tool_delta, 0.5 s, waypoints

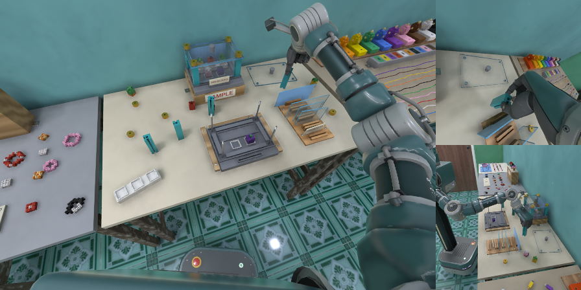R 263 417 607, 0 100 1, 48 0 88, 8, tips 15 31 124, 16 62 125, 6 45 63, -10 41 57, -22 41 52. Base. Head 3 57. Camera 545, 0 84 55, 100 0 0

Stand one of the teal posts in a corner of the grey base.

R523416457501499542492t502516495i503483494m500500500r500501499l500501499
